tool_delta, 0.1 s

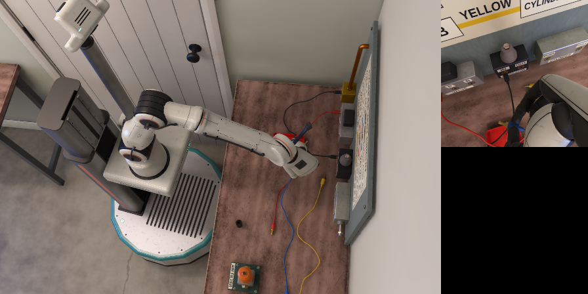R 116 1628 674, -4 73 68, 60 57 -56, 0, tips 24 51 155, 26 78 156, 9 64 89, -14 61 80, -31 59 73. Base. Camera 1739, -11 92 39, 99 11 0

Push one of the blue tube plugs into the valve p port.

R513490513495499516500t503520490i504482489m500500500r500500500l501500500
